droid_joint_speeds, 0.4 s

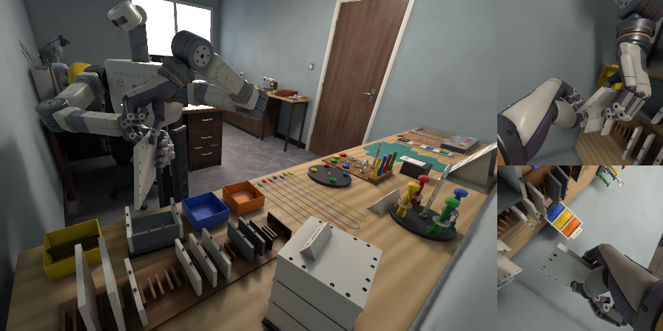R joints 73 -17 -87 74 -6 -32 -18, 532 383 1057, 92 38 2, -37 92 -12, 27, tips 15 26 125, 21 68 125, 4 68 125, -12 69 122, -28 71 109. L joints 87 74 -60 93 105 -78 -52, 550 396 1125, 34 15 -93, -40 92 0, 5, tips 15 -34 125, 21 -55 124, 4 -54 124, -10 -40 66, -21 -39 59. Torso joints 659. Base. Camera 956 738 1314, -87 -21 -44, -27 96 8

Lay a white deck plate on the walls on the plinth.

[0.00, 0.00, 0.00, 0.00, 0.00, 0.00, 0.00, 0.92, 0.002, 0.033, 0.000, 0.003, -0.015, 0.000, 0.000, -0.018, 0.004, 0.000, 0.000, 0.000, 0.000, 0.000, 0.000, 0.00, 0.00, 0.00, 0.00, 0.00, 0.00, 0.00, 1.00, 0.000, 0.000, 0.000, 0.000, 0.000, 0.000, 0.000, 0.000, 0.000, 0.000, 0.000, 0.000, 0.000, 0.000, 0.000, 0.000, 0.000, 0.000, 0.000]
